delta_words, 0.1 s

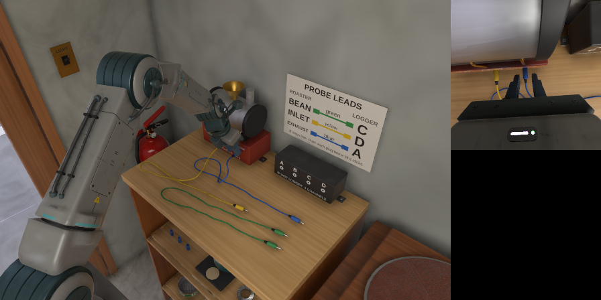R -12 714 889, 28 92 28, 72 -1 -70, 25. Base. Camera 1629, -3 63 78, 100 5 0

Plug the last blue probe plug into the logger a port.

R right 8 up 25 near 28 cw 4 B500500500
